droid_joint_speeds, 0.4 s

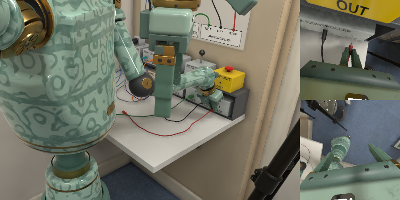R joints 141 64 -118 122 153 -115 92, 349 -298 451, 0 0 -100, 0 -100 0, 110. L joints 28 -11 48 84 -10 -75 31, 467 479 57, 30 41 -86, 81 -59 0, 10. Torso joints 440. Base. Camera 393 -671 611, -17 89 -43, 98 21 4

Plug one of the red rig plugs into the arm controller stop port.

[0.00, 0.00, 0.00, 0.00, 0.00, 0.00, 0.00, 0.00, 0.04, 0.05, 0.01, -0.10, -0.03, 0.03, 0.04, 1.00, 0.000, 0.000, 0.000, 0.000]
